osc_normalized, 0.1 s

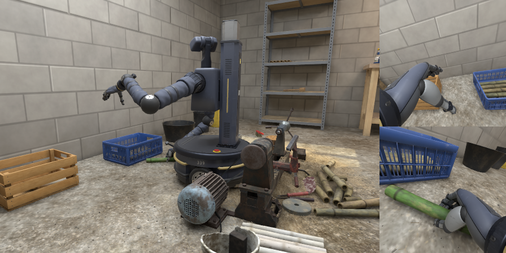R 449 -201 23, 42 9 -90, 51 -85 15, 32, tips 17 21 124, 21 68 126, 4 66 126, -12 64 122, -27 85 110. L 579 277 559, 32 -41 -85, -95 -10 -31, 96, tips 15 11 123, 21 -105 125, 4 -105 125, -13 -106 122, -28 -102 103. Base. Camera -416 1545 679, 35 -92 -19, -94 -35 0

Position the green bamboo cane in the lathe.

[-0.001, 0.000, 0.002, 0.000, 0.000, 0.000, 0.65, 0.000, 0.000, 0.000, 0.000, 0.000, 0.000, 0.000, 0.000, 0.000, 0.000, 0.000, 0.000, 0.000, 0.000, 0.000, 0.000, 0.000, 0.000, 0.000, 0.000, 0.000, -1.00, 0.000, 0.000, 0.000, 0.000, 0.000, 0.000, 0.000, 0.000, 0.000, 0.000, 0.000, 0.000, 0.000, 0.000, 0.000, 0.000, 0.000, 0.000]
